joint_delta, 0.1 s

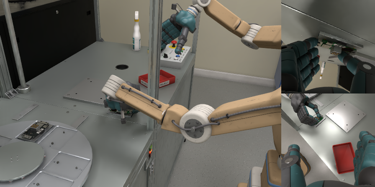R joints 35 64 97 91 -85 69, 602 -346 253, 45 52 -73, 72 -69 -4, 156, tips 0 -96 181, 43 93 184, 14 93 184, -14 93 184, -43 93 184. L joints 58 3 48 52 -77 -139, 717 -69 46, 17 -73 -67, 90 38 -19, 54, tips 0 41 180, 43 -38 183, 14 -38 183, -14 -38 183, -43 -38 183. Torso joints 438. Camera 295 903 665, 30 -83 -47, -94 -34 1

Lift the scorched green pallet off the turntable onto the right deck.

Rt500500500 L498499503498502498506t500504500i500496500m500496500r500496500l500496500
